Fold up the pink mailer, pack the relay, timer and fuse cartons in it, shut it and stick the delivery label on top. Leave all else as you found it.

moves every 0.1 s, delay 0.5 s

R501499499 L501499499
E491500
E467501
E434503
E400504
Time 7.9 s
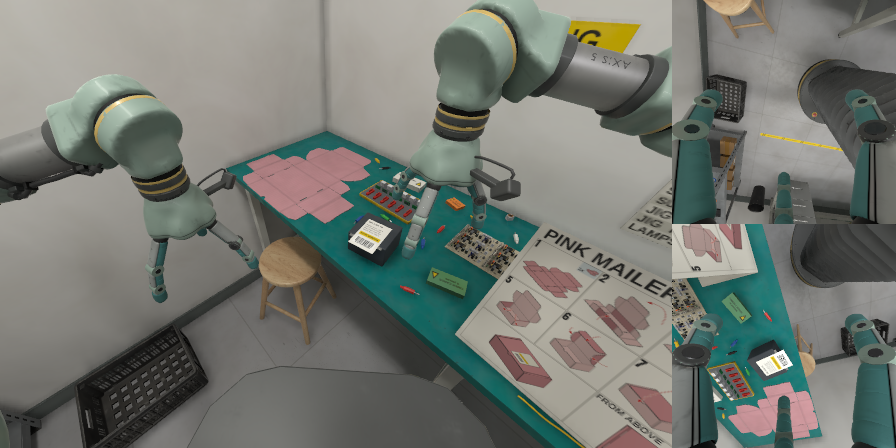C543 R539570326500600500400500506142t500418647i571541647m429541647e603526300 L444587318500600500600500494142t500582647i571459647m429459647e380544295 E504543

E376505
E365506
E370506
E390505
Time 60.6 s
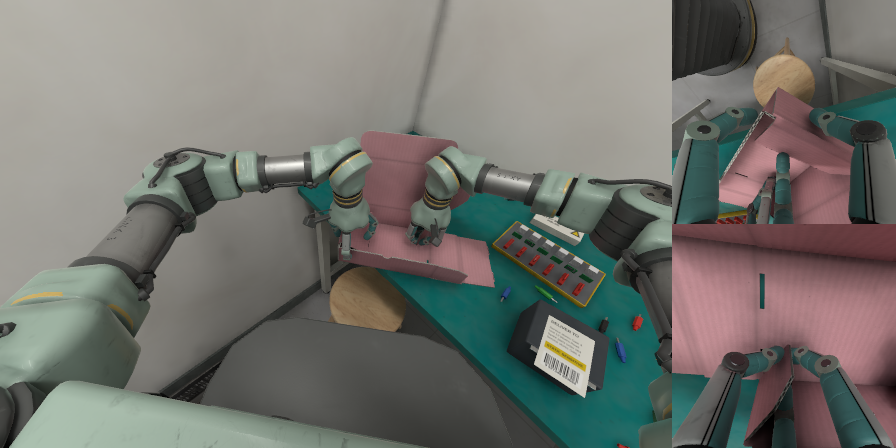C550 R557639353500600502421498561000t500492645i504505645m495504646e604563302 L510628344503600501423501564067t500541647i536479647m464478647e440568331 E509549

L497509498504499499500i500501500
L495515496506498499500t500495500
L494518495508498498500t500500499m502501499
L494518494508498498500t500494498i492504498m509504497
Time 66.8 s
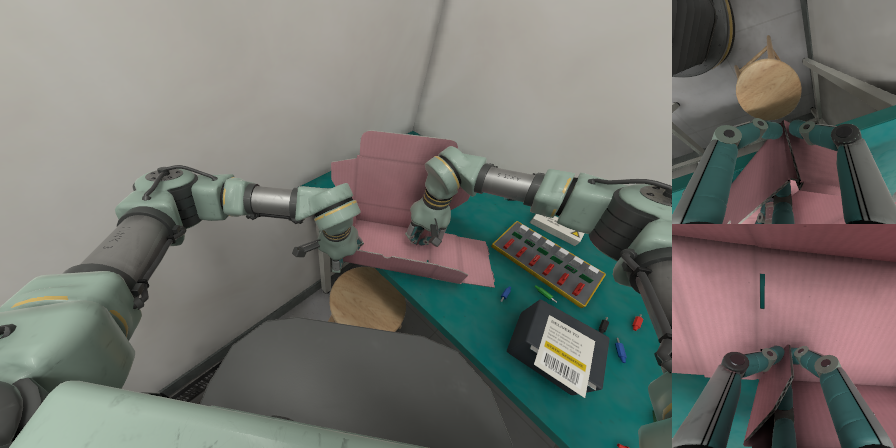C550 R558639353500600502421499561000t500492645i504505645m495504646e604563302 L503637339506598521421492560020t500516643i510494640m479485646e430576327 E509549

hold
L500500501499501501500i502499500
L500500502498508503500m500502500
L499499504497516504500m501502499
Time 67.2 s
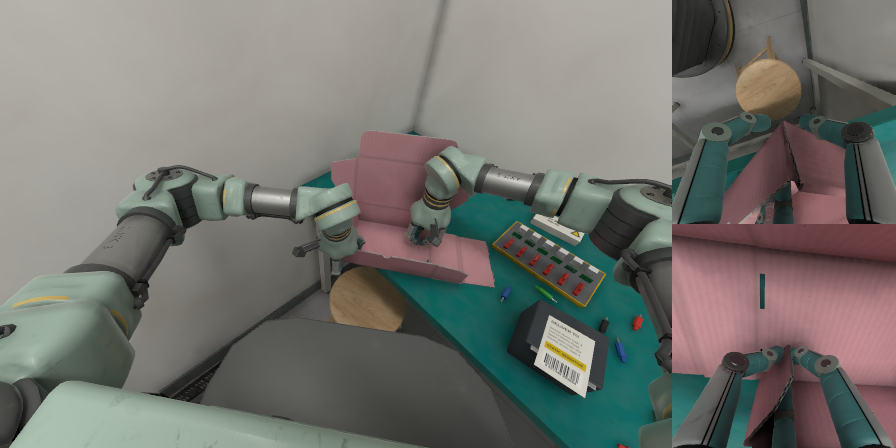C550 R558639353500600502421499561000t500492645i504505645m495504646e604563302 L503637339506598521421492560046t500530646i524486646m470482646e430576327 E509549

L499499505497522505500m502502499
L500499506497525505500m503502499
L501500506497525505500m503502500
L502500507496525505500m504501500
L502499506496525505500m504501500
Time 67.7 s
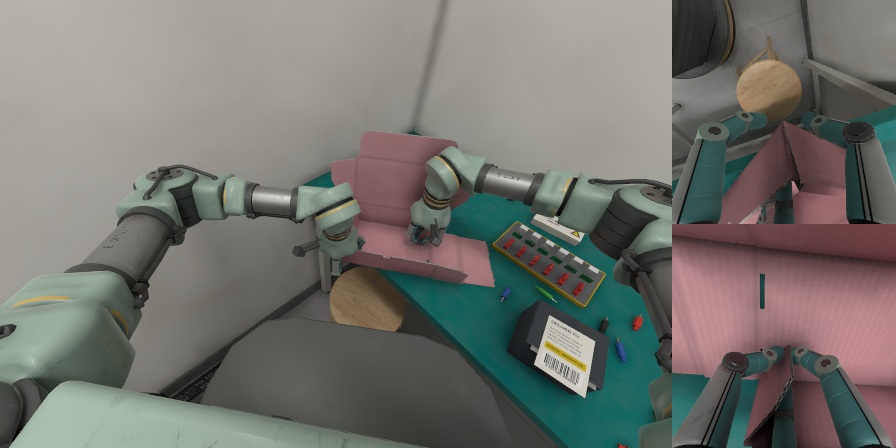C550 R558639353500600502421499561000t500492645i504505645m495504646e604563302 L503637339505598520424491564050t500531647i527484646m468483647e431575328 E509549

L501499506497524505500m504500500
L501499504498517503500
L500500503
hold
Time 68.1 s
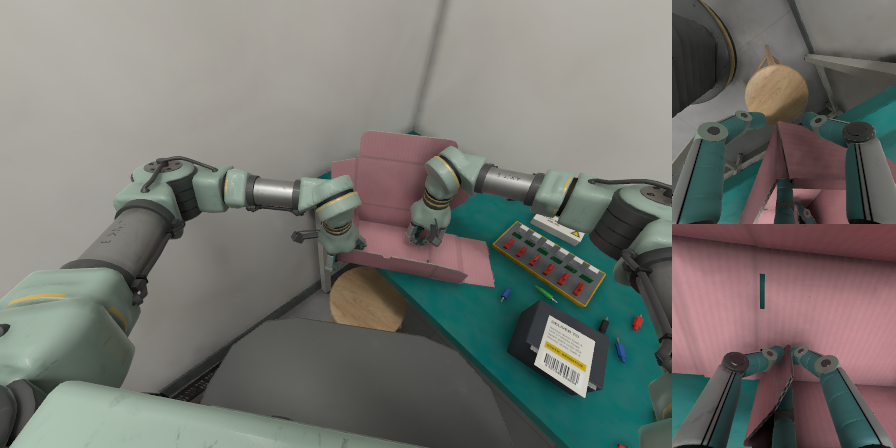C550 R558639353500600502421499561000t500492645i504505645m495504646e604563302 L503637340504599515446490583049t500531647i527484646m469484646e432571329 E509549

hold
hold
hold
Lm503499499
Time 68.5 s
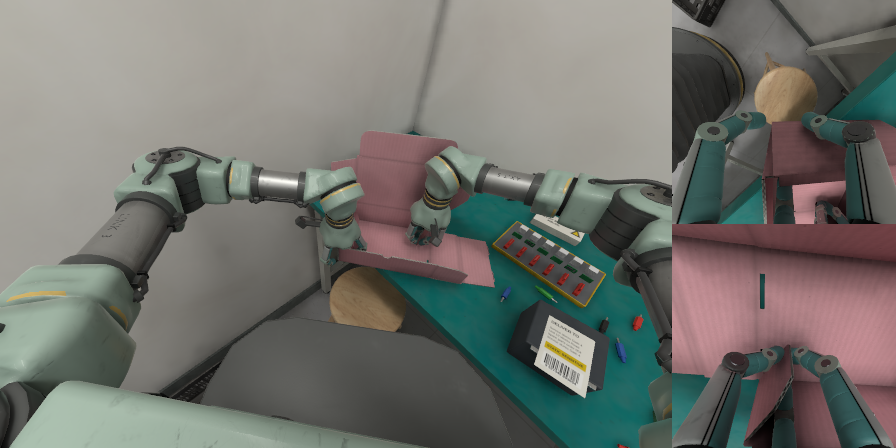C550 R558639353500600502421499561000t500492645i504505645m495504646e604563302 L504637342503599511469491595048t500531647i527484646m471484647e433568330 E509549

L499500500
hold
Lm502500500
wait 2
L500500501t500495500i496502500m501500500
L499500502m499500500
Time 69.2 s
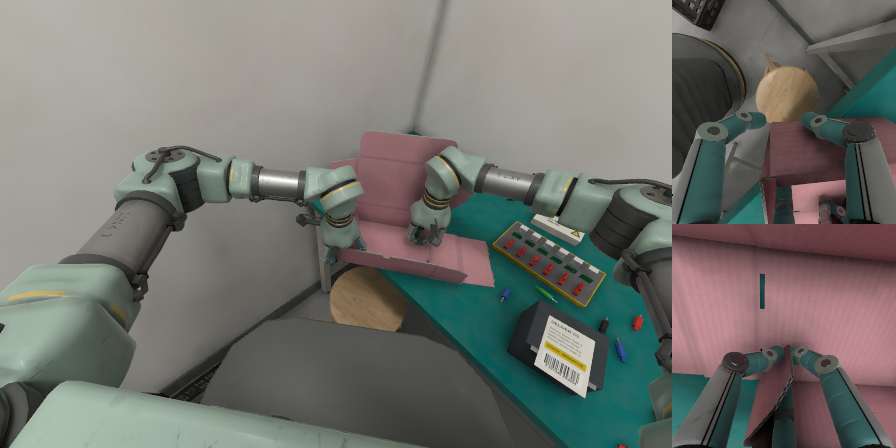C550 R558639353500600502421499561000t500492645i504505645m495504646e604563302 L504637342503599511469491595048t500531647i527484646m472483646e433568330 E509549

L499501503t500495500i496502500
L499501504t500495500i496503500
L499501504t500495500
L499500504t500495500i496503500
L498500504t500495500i496502500
L498500504t500495500i496502500
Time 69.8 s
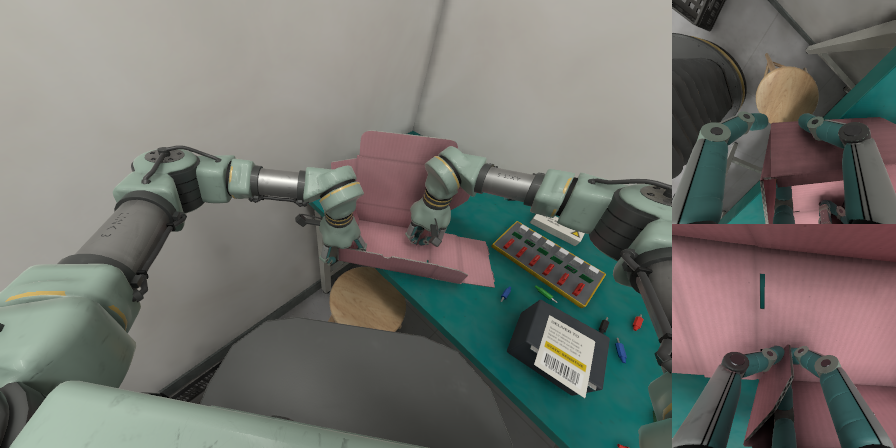C550 R558639353500600502421499561000t500492645i504505645m495504646e604563302 L503637342503599511470491595043t500526647i524486646m471483647e433568330 E509549

L498500504t500495500i496502500
Lt500495500i496502500m500501500
L499501503499500497500t500495500i496502500
L499501502498500494500t500495500i496502500
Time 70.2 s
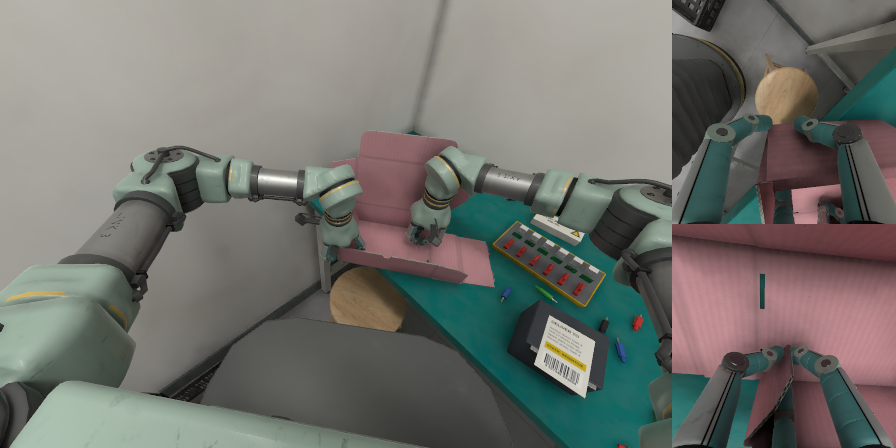C550 R558639353500600502421499561000t500492645i504505645m495504646e604563302 L503637343503599510470491595036t500520647i519489646m470482647e433568330 E509549

L498501502498500492500t500495500i496503500
L498500501498500491500t500495500i496503500
L498500501498500490500t500495500i496503500
L499500501498500491500t500499500i496502500
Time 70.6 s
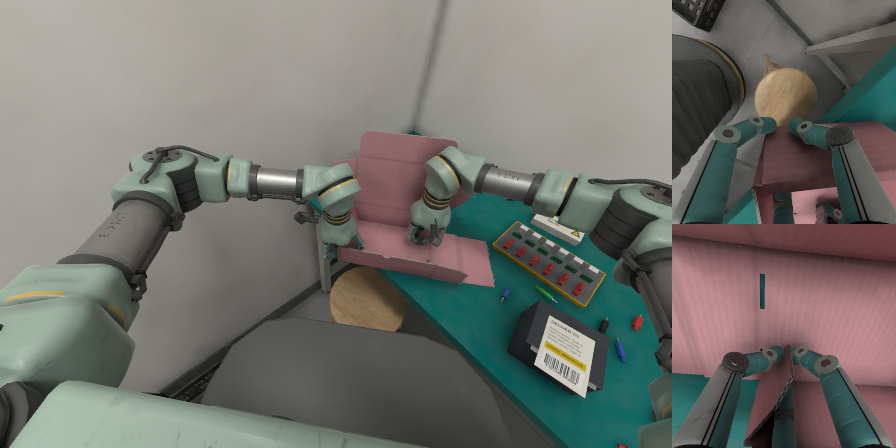C550 R558639353500600502421499561000t500492645i504505645m495504646e604563302 L503637344504599510470491595029t500514647i515491647m469481647e432568329 E509549

L499500501498500493500i495502500
Li495502500
Lt500499499i497502499
L501499501500500500500t500487493i485508490m517510494
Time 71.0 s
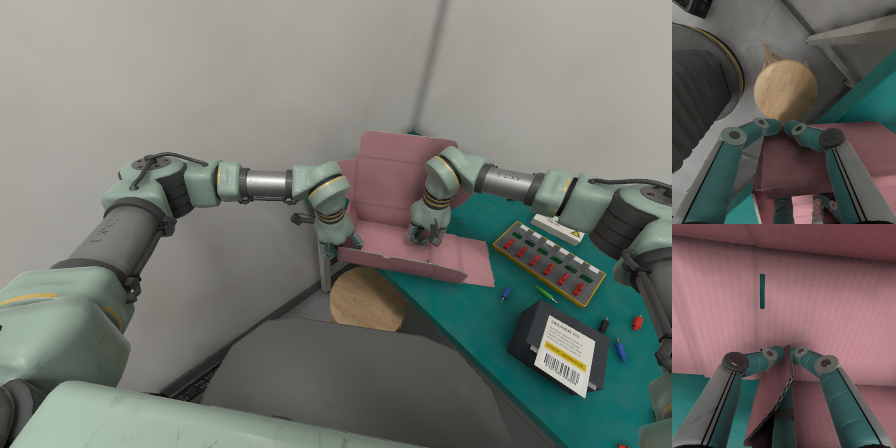C550 R558639353500600502421499561000t500492645i504505645m495504646e604563302 L502637344514599508469497595022t500509647i510494647m468481647e426572327 E509549

Lt500476485i473516476m532519484
Lt500476484i472516474m532519483
Li473516476m520512489
Lt500477484i471518472m520511488
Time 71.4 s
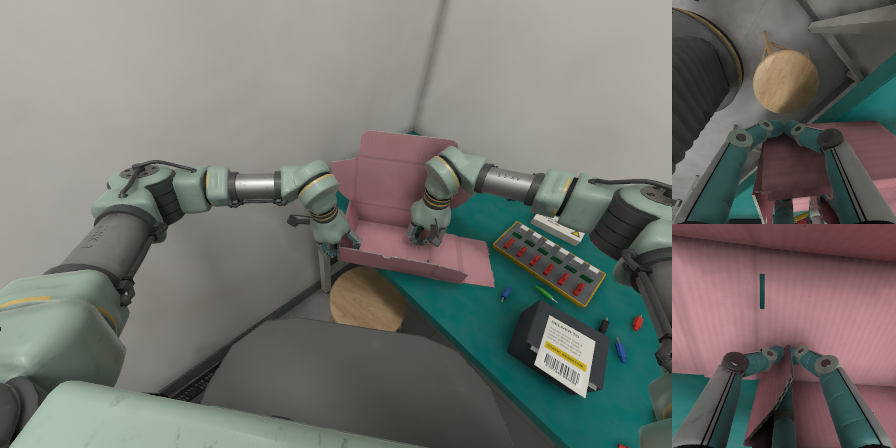C550 R558639353500600502421499561000t500492645i504505645m495504646e604563302 L502637344520598506469500595020t500509647i507496647m468481647e423574326 E509549

R501516495t500516491i481487485m520488485 Lt500474479i467520465m525514482
R502511492t500499500i499500500m501500500 L501499500
R503506490t500499500i501501500m499500500 Lt500472479i465522464m526515481
R503501487t500498500i502501500m498501500
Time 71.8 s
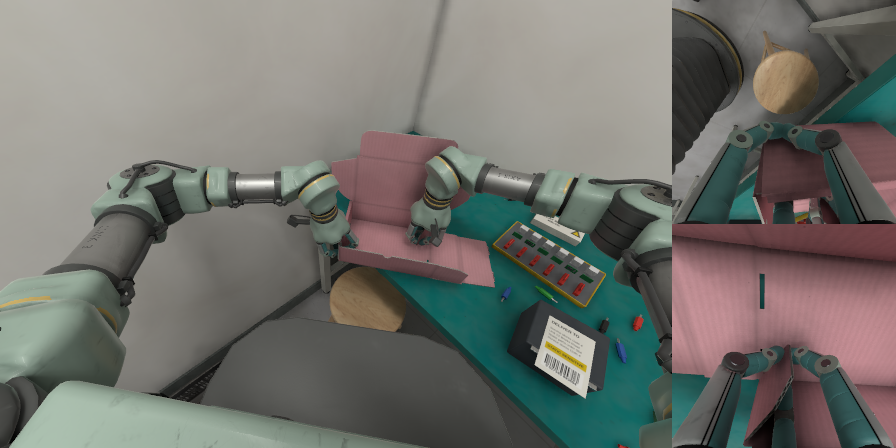C550 R558639353500600502421499561000t500492645i504505645m495504646e604563302 L502637344519598507469500595004t500504645i505496646m483490643e423573326 E509549

R503491487t500497500i503501500m497501500
R502478490t500492500i508503500m492503500
R498463496t500490500i508503500m490504500 Lm525516481
R493452499t500493500i507502500 Lm526516480
R485451502500495500500t500498500i505501500m497501500 Li465523464m526516481
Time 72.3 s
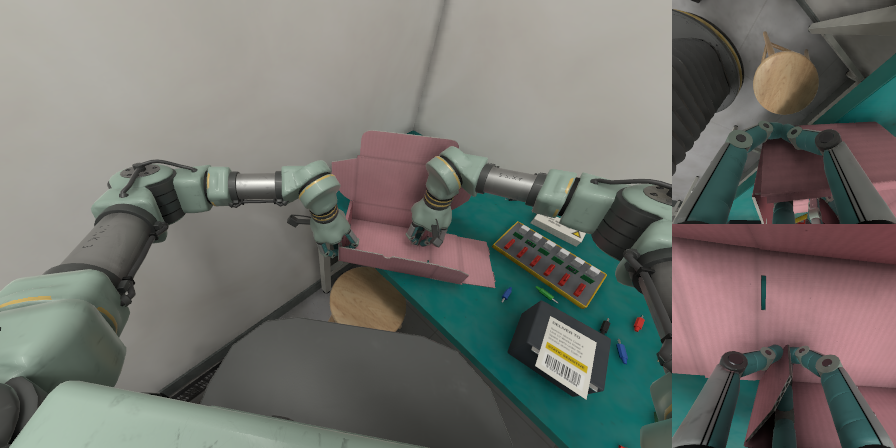C550 R558638351500600501421500561003t500490646i505506646m493506646e605563300 L502637343519598506469500595003t500502644i505495646m484490643e423573325 E509549

R478455505502487500500t500501500 L499499499t500475481i467522467m523514484
R470466507506475500500 Lt500479486i472519475m518511489
R462478509510461499500 Lt500477483i469521470m521513486
R456487510512449499500 Lt500474481i466522466m524515483
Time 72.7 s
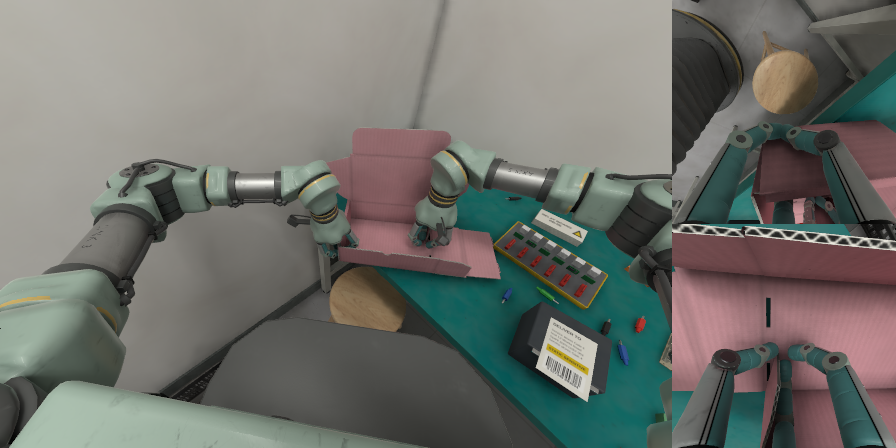C550 R558631348499600498421501561019t500481646i513509646m485509646e606557299 L502637343519598507469500595003t500502644i505494646m484490642e422573324 E509549

R452493511514442499500 Lt500473479i465523464m526516481
R451495512515440500500
R451496512515439500500 Lt500473479
R451496512515439500500
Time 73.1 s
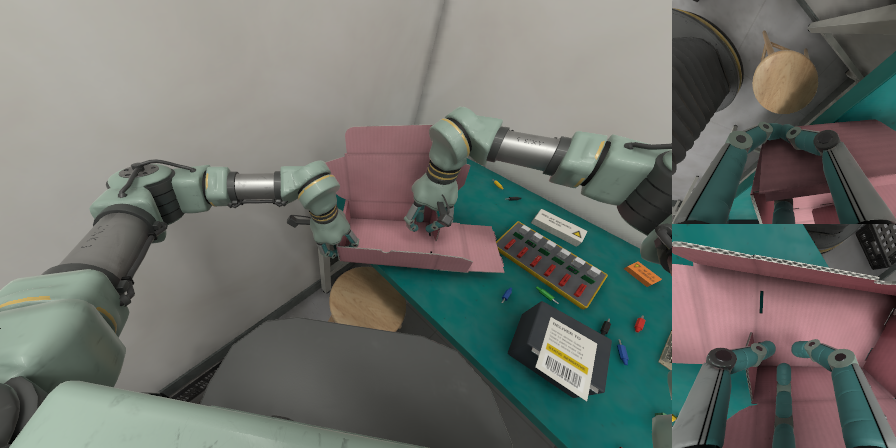C550 R551617350499600502411499546022t500480646i516509646m483510646e602548302 L502637343519598507469500595003t500502645i505494646m484490642e422573324 E509549

R451496512515438500500
R451496513515438500500
R451496513515438500500
R460496511513450500500
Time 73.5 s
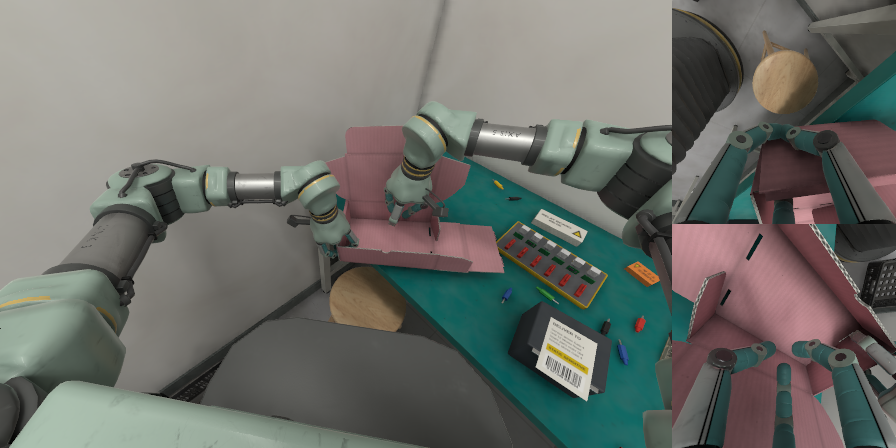C550 R534614355494598516402497480022t500481646i516510646m483510646e595547306 L502637343519598507469500595003t500502644i505494646m484490642e422573324 E509549

R476497506509469500500
hold
hold
hold
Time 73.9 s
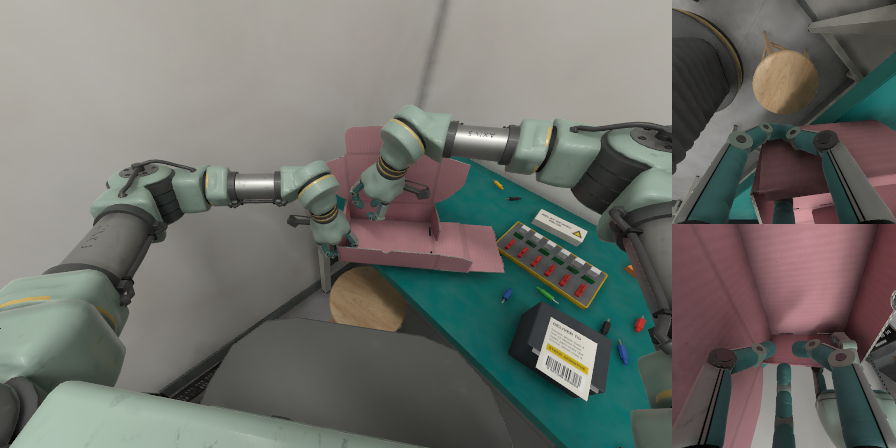C550 R517613359479595523441507420022t500481646i516510646m483510646e587548309 L502637343519598507469500595003t500502644i505494646m484490642e422573324 E509549

hold
hold
hold
R501499498
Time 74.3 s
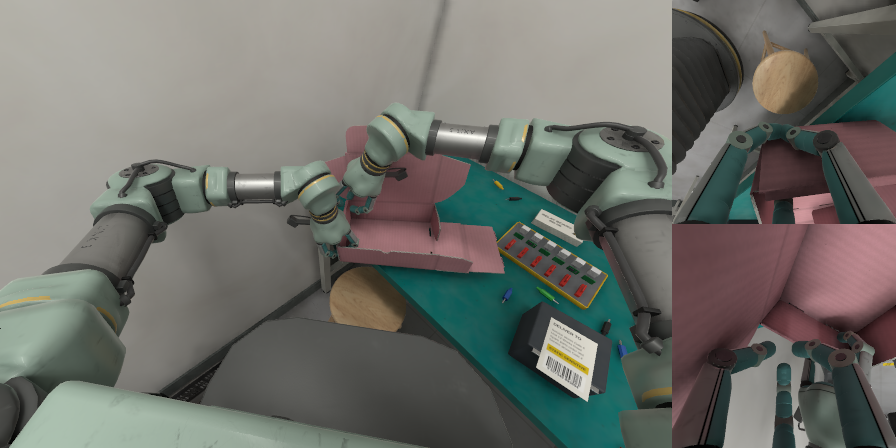C550 R509613362471593523473515405022t500481646i516510646m483510646e585549310 L502637343519598507469500595003t500502644i505494646m484490642e423573324 E509549

R502499498
Li465523463
hold
hold
R500503499500496500500t500503500i498498500m503498500
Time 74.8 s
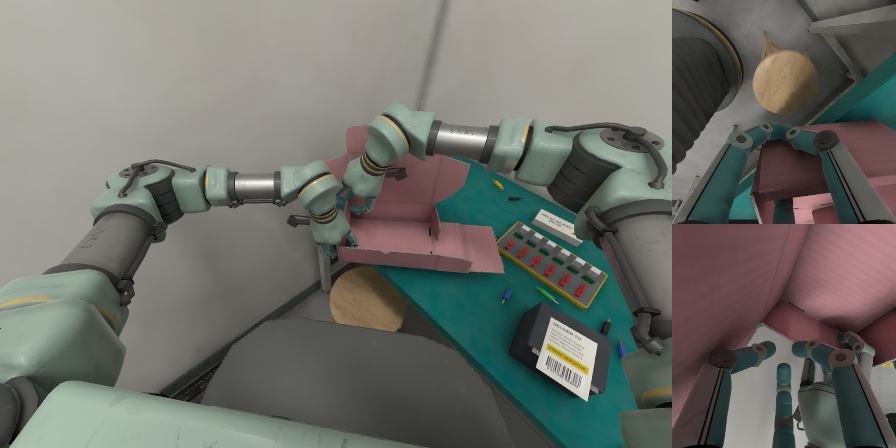C550 R509613362471593523473515405022t500481646i516510646m483510646e585549310 L502637343519598507469500595003t500502644i505494646m484490642e423573324 E509549

R500507499500493500500i497498500m504498500
R500511499500491500500t500504500m504498500
R501512499500491500500t500504500i496498500m504498500
R501514499m504498500
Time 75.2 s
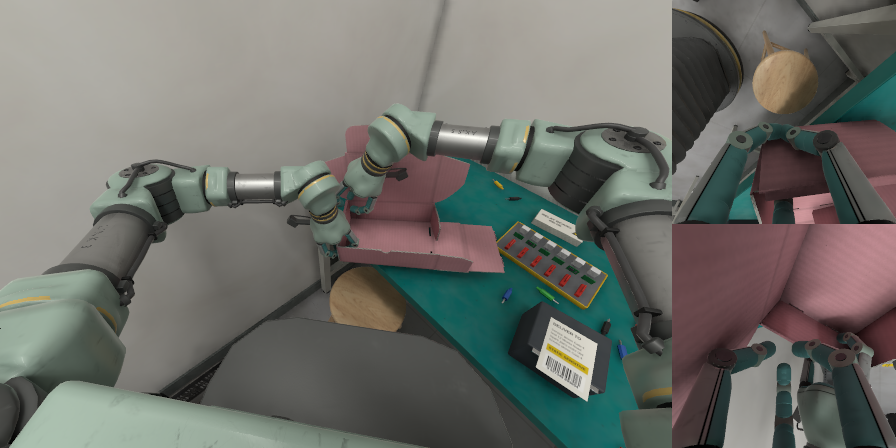C550 R509613362471593523473515405022t500481646i516510646m483510646e585549310 L502637343519598507469500595003t500502644i504494646m484490642e422573324 E509549

R500516499t500504500i496498500m504498500
R500517499t500504500i496498500m504498500
R500517499i496498500m504497500
R501517498t500504501i496498501m501500500
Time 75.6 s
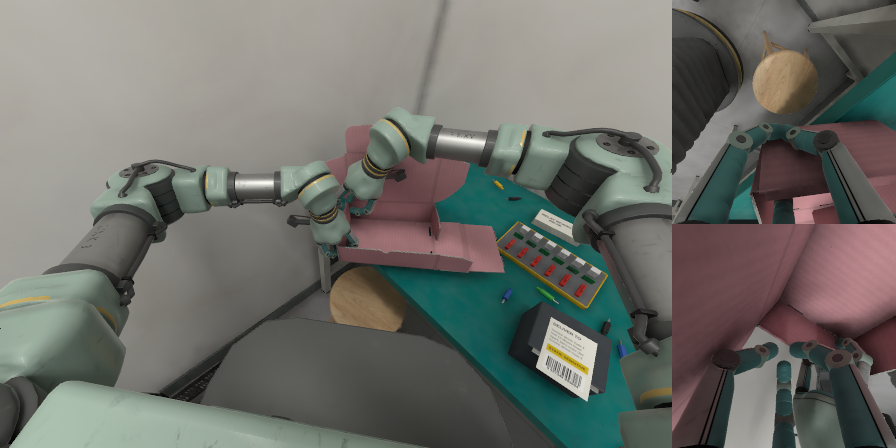C550 R509616362469593520482515403014t500485646i513507646m487507646e585551310 L502637343519598507469500595003t500502644i504494646m484490642e422573324 E509549

R501521497i496498500
R502522496t500502502i495497500
Rt500503501
Rt500499501i498498499m505498498
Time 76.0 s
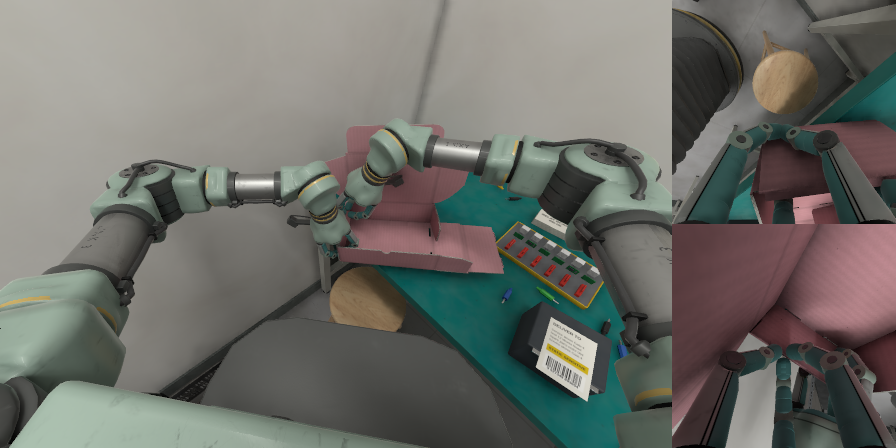C550 R509621362468592520484516403005t500490646i509505646m489505648e584555310 L502637343519598507469500595003t500502644i504494646m484490642e422573324 E509549

Rt500502498i493495495m512497495
R504514498498500498500t500504497i491494494m520499494
Lt500475481i468522468m523513485
Lt500476482i469522469m522512485
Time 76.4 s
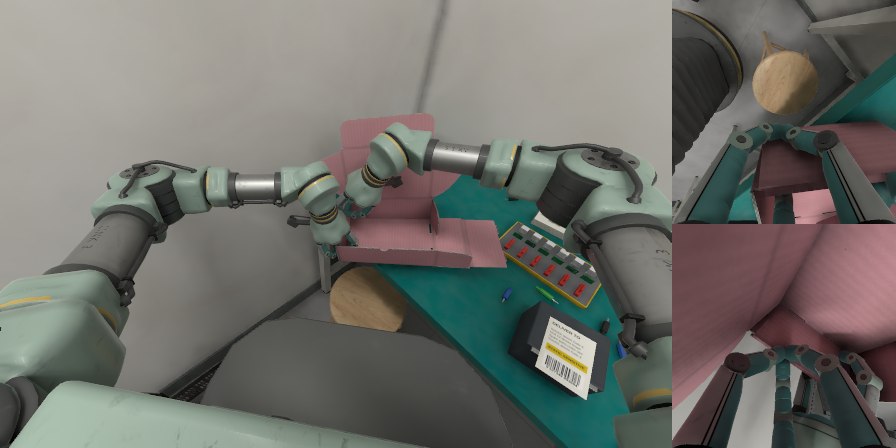C550 R508622364466592522484518403003t500494646i506505648m485505648e585556311 L502638344519598507469500595002t500502644i504494646m484490642e423573325 E509549

R506512499 Lt500480487i474519477m516509491
Rm519499494
R509506497t500499499i498497497m515501496
R514498493t500484502i512505500m503508499
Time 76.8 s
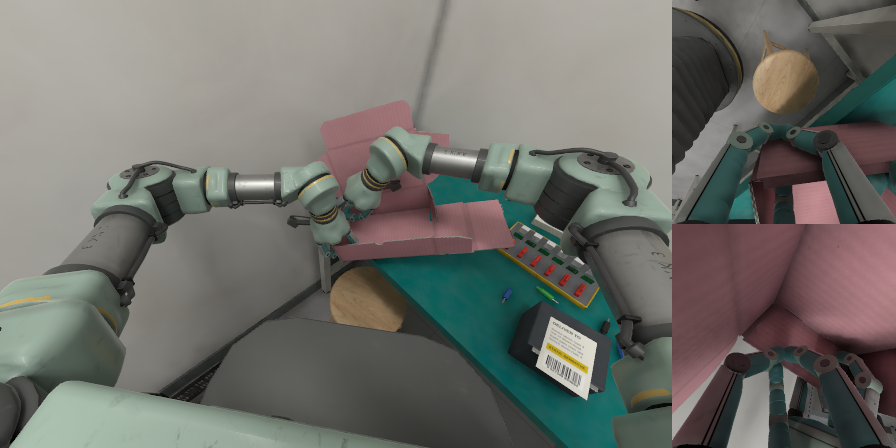C550 R508623362465592520485516402006t500494646i504504647m479500648e585558310 L502638344520598506469500595002t500502645i504494646m484491642e423574325 E509549

R520487489t500475502i527514501m489517500e515484495
R522477484t500473501i529516501m483520500
R523464478t500480499m481520500 Lt500478484i470521472m520513486
R526455474m488513499 Lt500475481i467522467m524515482
R530451470m492511499 Lt500473478i465524463m527516479
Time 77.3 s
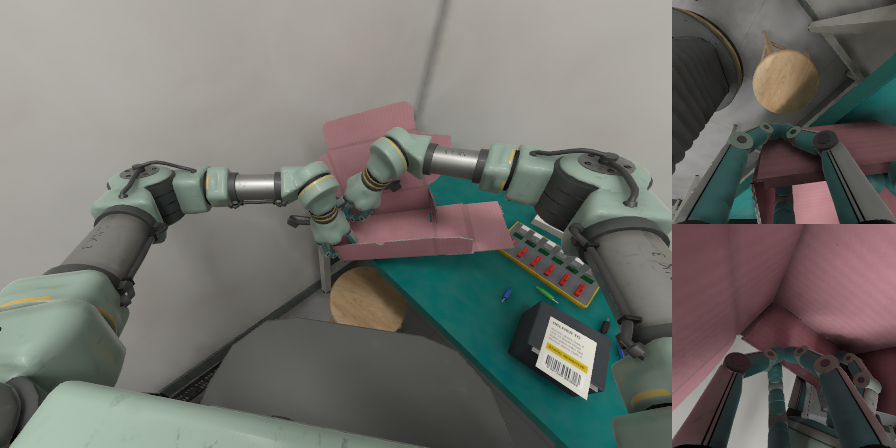C550 R509623362466592520485516402010t500489646i506504646m480499647e586557310 L502637343520598506469500595003t500502645i504494646m484490643e423573325 E509549

R532449469499501500500m495510499
R536453470499504500500m501501500
R538459468497508499500m504498501 Lt500478485i471521472m521512487
R542469466496515499500m504497501 L499499502500502501500t500481487i474520476m517510489
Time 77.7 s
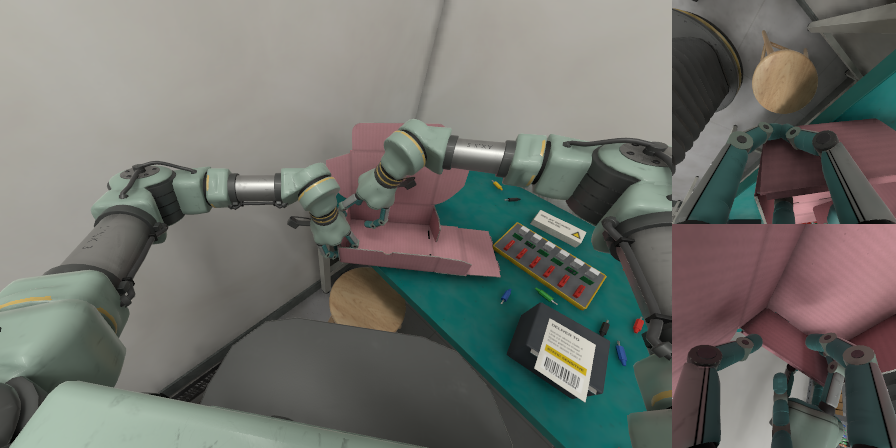C550 R517615356468593520484515402063t500460647i534520647m464515646e595550306 L502638342519598507469499595003t500502645i504494646m483490643e422574324 E509549

R546478463494521499500 L496500508501506503500t500479484i471521472m521512486
R550487461492528498500 L495500513501510504500t500481487i474520476m517510489
R554493459491533498500m501499500 L494501516501512504500t500480486i472520474m519511488
R555498458490536498500e534495460 L495500516501513503500t500477483i470522470m523513485
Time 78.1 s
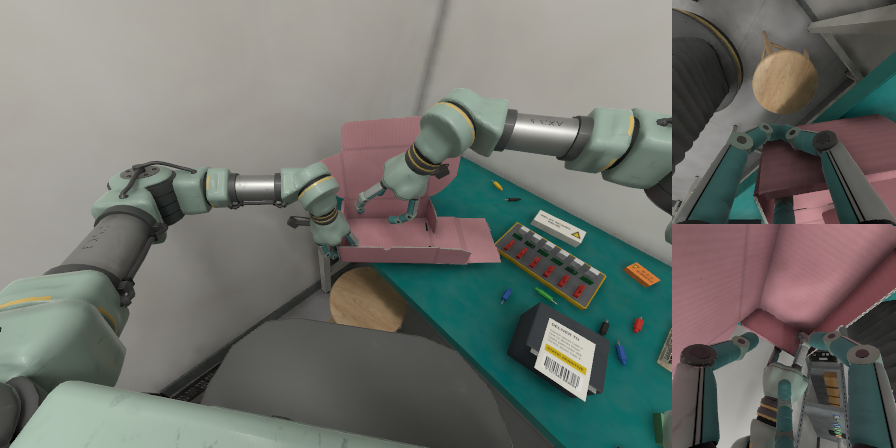C550 R529599345469593520480514403068t500459646i535520647m461523646e608539297 L502638343519598507469500595003t500501644i504493646m483490643e422574324 E509549

R556500457490537498500e533496457 L495500516501513502500t500480486i472521474m520511488
R556500457489538498500 L496499516501513501500t500477483i470522470m523513485
R556499457489538497500 L496498516501513501500t500478484i471522472m521512486
R556499458489538497500 L497499515501513501500t500477483i470522470m523513485
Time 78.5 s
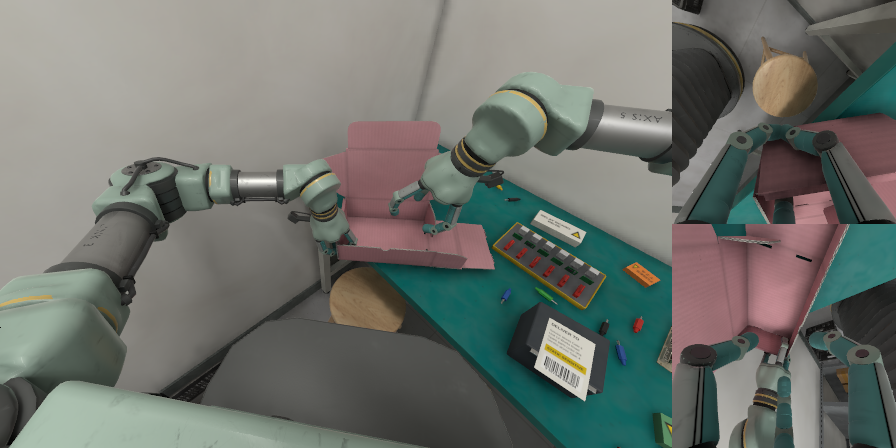C550 R546593333476595521453508412066t500459646i535521647m464521647e620535286 L501639347516599506478498598003t500501645i504493646m483490643e424571325 E509549

R556500458490537497500 L498499513501513501500t500475480i467524465m526515481
R556500459490538498500 L500500512502513501500t500474479i466525463m528515480
R556500459490538498500 L501500509502513502500
R556500459489538498500 L503500507502513502500
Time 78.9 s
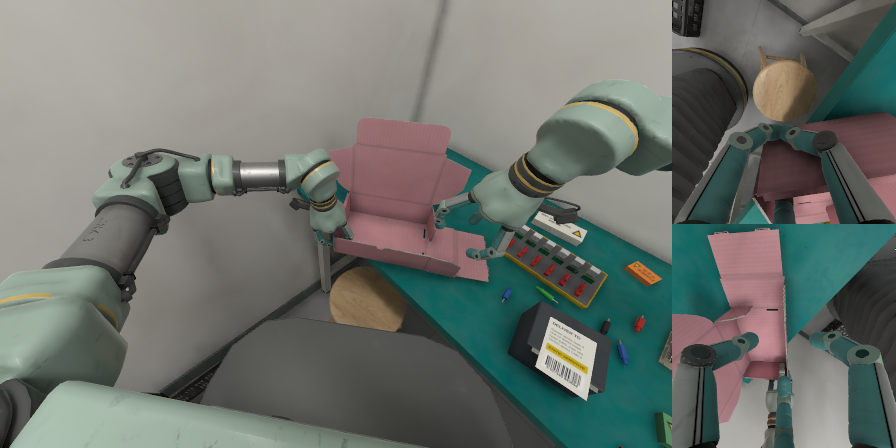C550 R566592319487598518419500441066t500459646i535521647m464521647e632533270 L499638353514599504494496600003t500501644i504493646m483490643e425568326 E509549

R556500458489537497500 L504500505502513502500
R544500467491530498500 L505500505503512502500t500477483i469524468m525513483
R525499480 L505500504503512503500t500481487i474522475m520510488
R509499493 L506501503504512503500t500478484i471523470m523512485
